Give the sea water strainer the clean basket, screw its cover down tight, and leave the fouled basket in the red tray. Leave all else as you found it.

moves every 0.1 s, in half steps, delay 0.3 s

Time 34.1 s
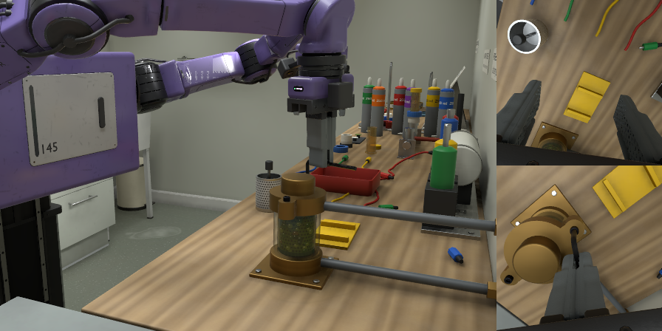C513 R528545432503600503568496574004e445493410 L534533490500600501599500486076e503509562

R490502540502332499500
R482502537501332502500
R475502532501334502500e500506494
R467502526501334502500e498498473
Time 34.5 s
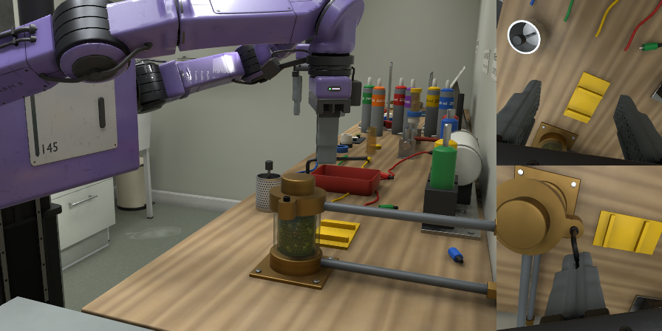C513 R530545438500600504488496599004e449500417 L534533490500600500599500486076e503509562

R463502519501332502500e495496454
R461500510501332502500e492500446
R459500501501332502500e496506440
R459500493501332502500
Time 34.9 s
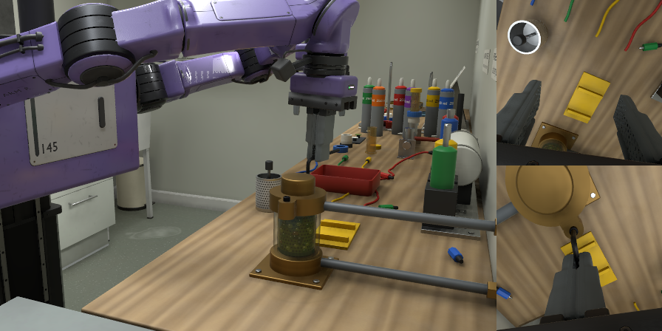C513 R527545443497600502417496555004e449502418 L534533490500600500599500486076e503509562

R463500485501334502500
R466500476501334502500e490524434
R472500471501334502500e493536440
R480500465498332501500e497546447
